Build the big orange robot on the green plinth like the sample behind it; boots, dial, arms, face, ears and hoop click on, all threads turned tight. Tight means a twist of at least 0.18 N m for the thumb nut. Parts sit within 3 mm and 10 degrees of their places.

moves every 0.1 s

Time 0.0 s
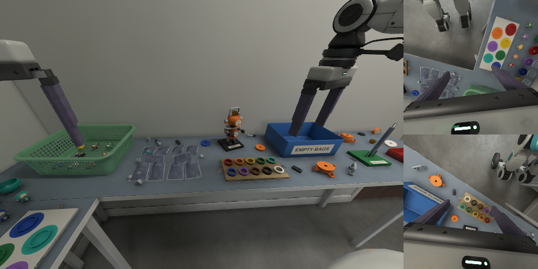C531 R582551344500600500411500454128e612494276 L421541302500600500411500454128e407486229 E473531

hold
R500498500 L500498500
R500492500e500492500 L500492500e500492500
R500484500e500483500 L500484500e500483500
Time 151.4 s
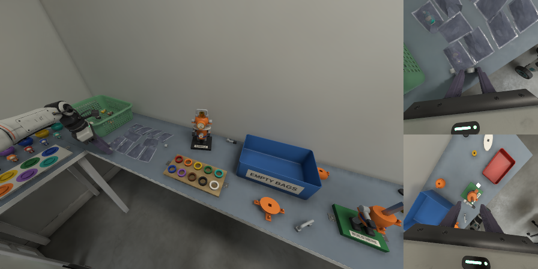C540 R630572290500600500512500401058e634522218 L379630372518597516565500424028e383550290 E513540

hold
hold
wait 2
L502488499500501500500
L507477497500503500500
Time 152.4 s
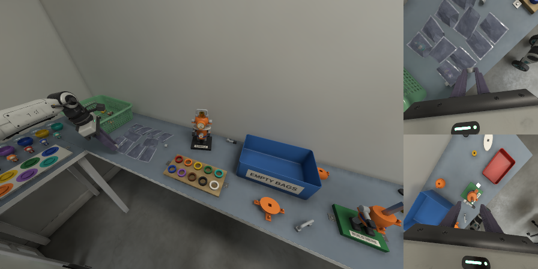C540 R630572290500600500512500401058e634522218 L396620367520597512546501411023e378545284 E513540

L565497479499525499500
L565501478499525499500
L565503478500525499500e508500511
L563505479500525499500e512501515
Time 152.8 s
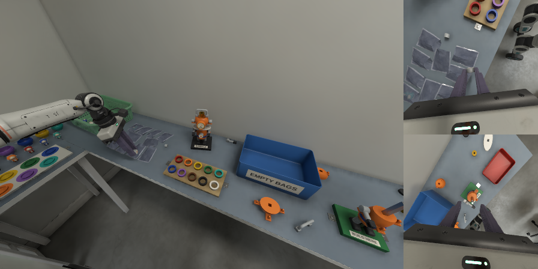C540 R630572290500600500512500401058e634522218 L424619357523597503510501401023e380545286 E513540

L562507480499524499500e516504518
L557511481499522500500e519506520
L544516485500517500500e517507517
L529519490500512499500
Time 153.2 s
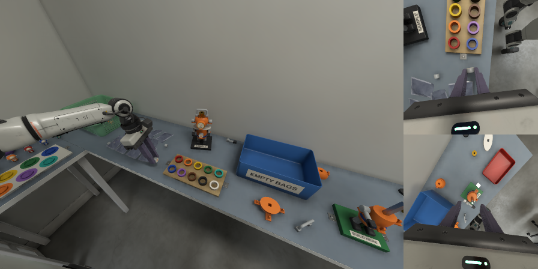C540 R630572290500600500512500401058e634522218 L448624350523597495478500402023e387547294 E513540

L514516495
L504512499
L499508500
L499505500
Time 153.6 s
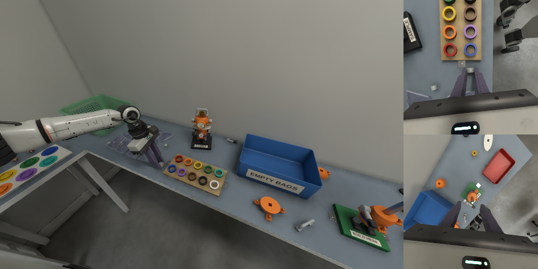C540 R630571290500600500512500401058e634522218 L452629348523597494473500404023e389549296 E513540

hold
L500501500
hold
hold
L500500500500500500513
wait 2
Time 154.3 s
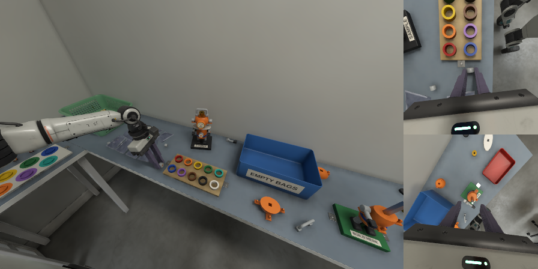C540 R630572290500600500512500401058e634522218 L452630348523597494474500404023e389549296 E513540

hold
hold
hold
L500498500
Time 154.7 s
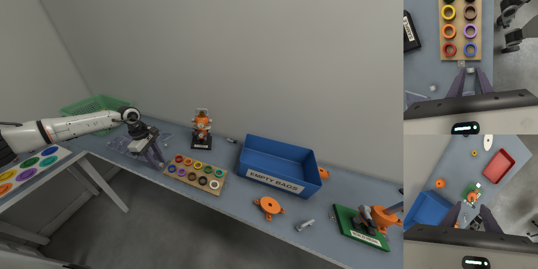C540 R630572290500600500512500401058e634522218 L452630348523597494474500404036e389549296 E513540

L500490500
L500481500500500501506
L501477500501500505500
L503479499503500509500
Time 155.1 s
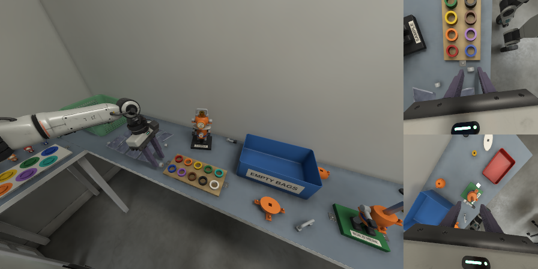C540 R630572290500600500512500401058e634522218 L452622348519598495474500404042e389547296 E513540

L505488498503500512500
L505497498503499512500
L503502499503499510500
L502502500502500508500
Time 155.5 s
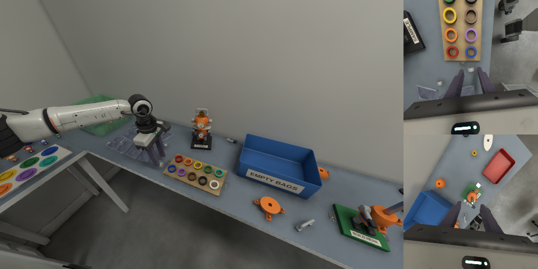C540 R630572290500600500512500401058e634522218 L454620348503600500475500403042e394544300 E513540

hold
hold
L500501500500500500500
hold
L501501499
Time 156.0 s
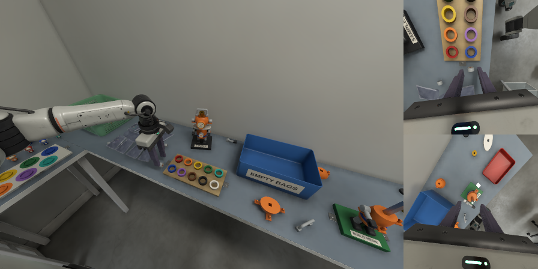C540 R630572290500600500512500401058e634522218 L454620348500600500474500403042e395544302 E513540

L501506500500501500500
L500513500
L500518500500501500500
L500518500
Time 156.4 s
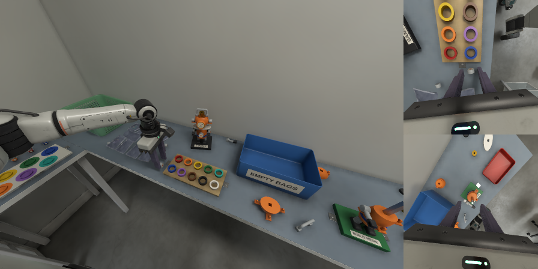C540 R630572290500600500512500401058e634522218 L454625348500600500473500404042e396546302 E513540

L500516500
L500512500
L500507500
hold
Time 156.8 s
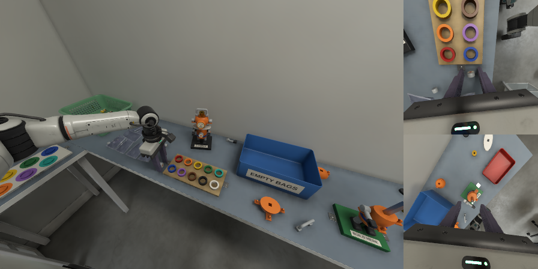C540 R630572290500600500512500401058e634522218 L454631348500600500473500404042e397548302 E513540

hold
L500499500500500500469
hold
hold
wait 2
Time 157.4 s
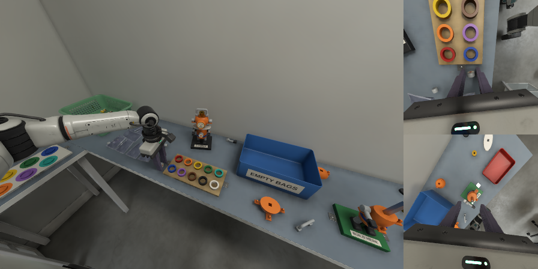C540 R630572290500600500512500401058e634522218 L454630348500600500473500404023e397548302 E513540

hold
hold
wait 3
L498489498
L494475495
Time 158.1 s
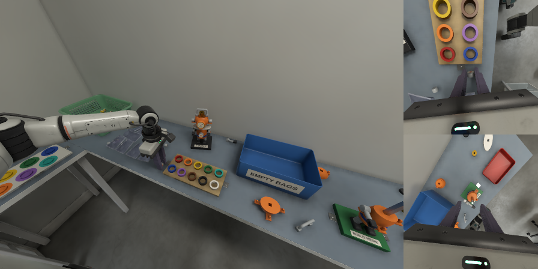C540 R630572290500600500512500401058e634522218 L454629347500600500473500404023e396548301 E513540

L487463489
L481457483e477480483
L477455480
L476455479
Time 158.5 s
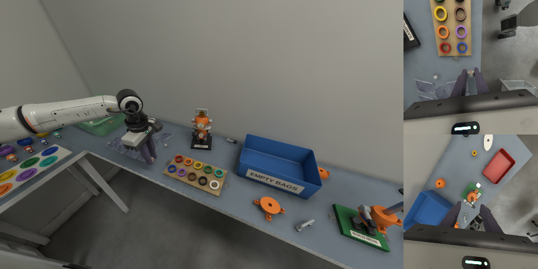C540 R630572290500600500512500401058e634522218 L447611341500600501473501404023e387540295 E513540

L476455479
L476454480
L476455479
L476455479
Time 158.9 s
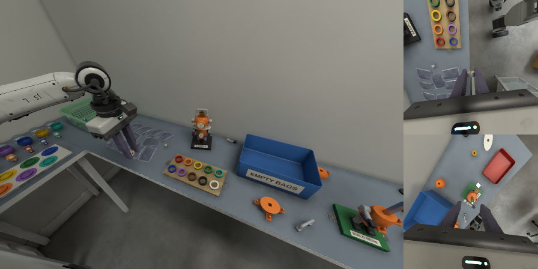C540 R630572290500600500512500401058e634522218 L436591332500600501473501404023e378536285 E513540

L475455479
L476456480
L480463483
L485472487
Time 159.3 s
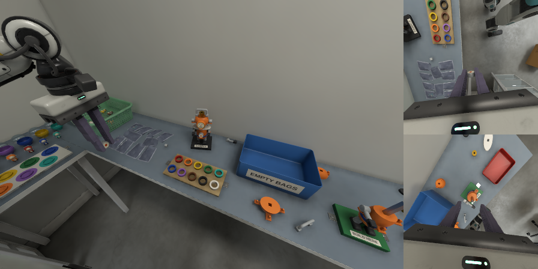C540 R630572290500600500512500401058e634522218 L426573324500600501473501404023e374533277 E513540

L492485493
hold
L500500500
hold
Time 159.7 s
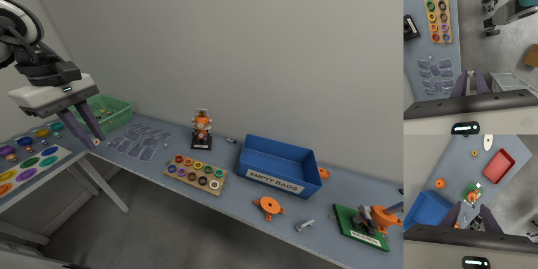C540 R630572290500600500512500401058e634522218 L424569322500600500473500404023e373533276 E513540

hold
B500500496
B500500489
B500500480
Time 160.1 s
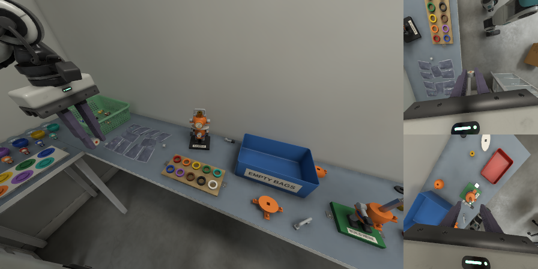C540 R630572290500600500512500401058e634522219 L424569322500600500473500404023e373533275 E513540

B500500473
R501500499 L501500501 B500500465
B500500458
B500500451
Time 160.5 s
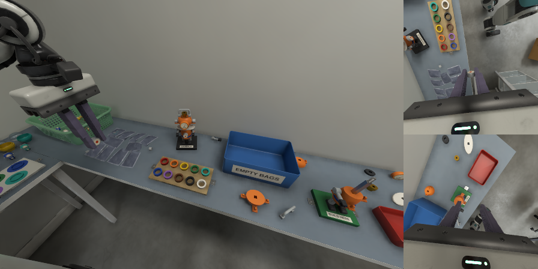C540 R630572290500600500512500401058e634522220 L424569322500600500473500404023e372533274 E513540

B500500445
R500500499 B500500439
B500500434
L501500500 B500500430
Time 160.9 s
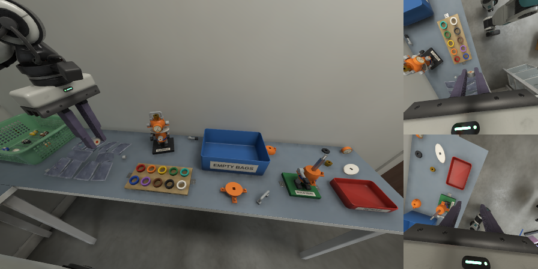C540 R630572290500600500512500401058e634522221 L424569322500600500473500404023e372533273 E513540

B500500426
B500500422
B500500420
B500500418
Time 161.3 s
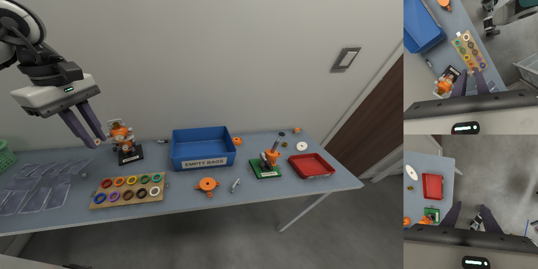C540 R630572290500600500512500401058e634522221 L425569322500600500473500404023e371533273 E513540

B500500417
B500500417
B500500418
B500500420
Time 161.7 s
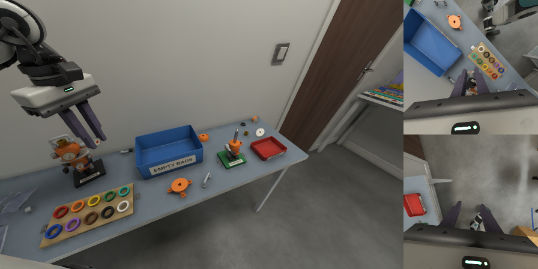C540 R630572290500600500512500401058e634522221 L425569322500600500473500404023e372533273 E513540

B500500422
B500500425
B500500429
B500500433
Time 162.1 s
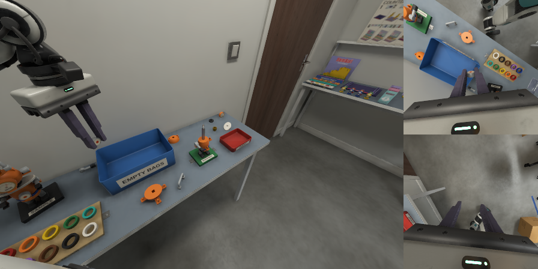C540 R630572290500600500512500401058e634522221 L425569322500600500473500404023e372533273 E513540

R500500500 B500500438
B500500444
B500500450
B500500457
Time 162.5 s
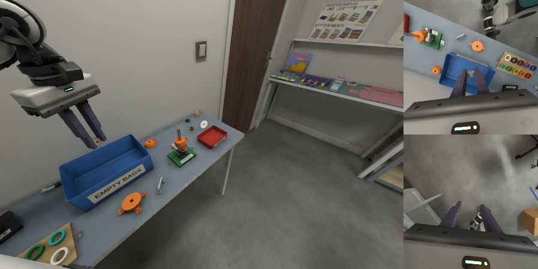C540 R630572290500600500512500401058e634522219 L425569322500600500473500404023e372533275 E513540

L499500500 B500500464
R499500501 B500500472
B500500479
L499500499 B500500487
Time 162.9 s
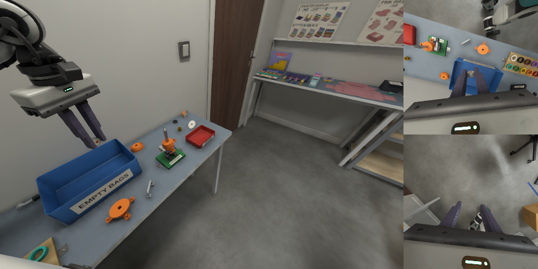C540 R630572290500600500512500401058e634522218 L424569322500600500473500404023e373533276 E513540

R500500501
B507500500
B519500500
B532500500
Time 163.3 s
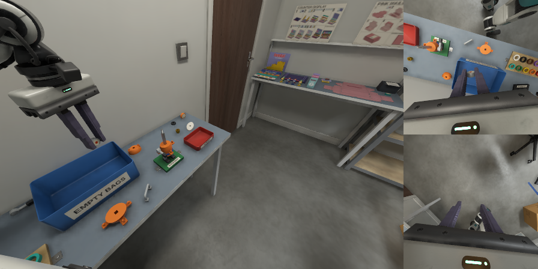C540 R630572291500600500512500401058e634522217 L424569322500600500473500404023e373533275 E513540

B544500500
B553500500
B559500500
B562500500
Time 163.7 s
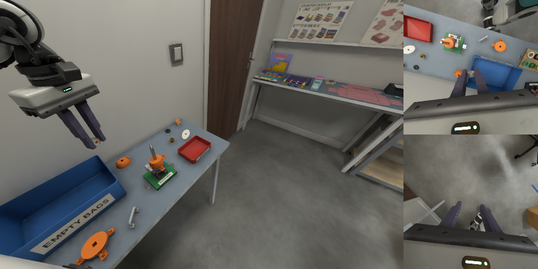C540 R630572290500600500512500401058e633522214 L424569322500600500473500404023e372533273 E513540

B562500500
B559500500
B553500500
B544500500
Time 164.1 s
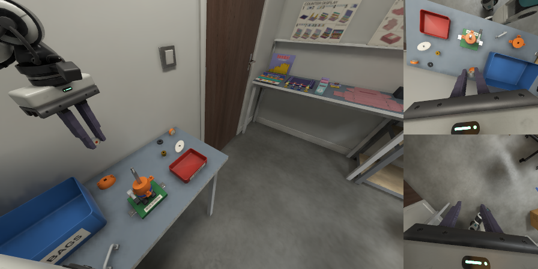C541 R630572290500600499512499401058e633522215 L424569322500600500473500404023e373533273 E513540

B533500500
B521500500
hold
B501500506
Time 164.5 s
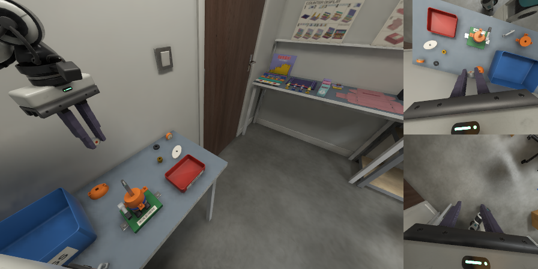C541 R630572290500600499512499401058e634522217 L424569322500600499473499404023e373533276 E513540

B499500517
B500500530
R499500502 L499501501 B500500542
B500500552
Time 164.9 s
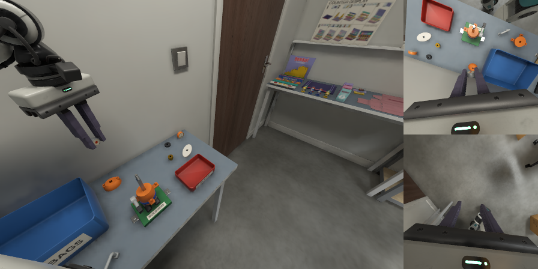C540 R630572291500600500512500401058e634522215 L424569322500600500473500404023e374533279 E513540

L499500499 B500500560
R499500501 L499500499 B501500567
B501500572
B500500575
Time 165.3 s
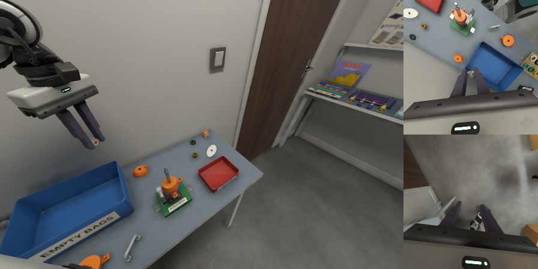C540 R630572291500600499512499401058e634522214 L424569321500600500473500404023e375533279 E513540

B500500576
B500500576
B500500572
B500500567
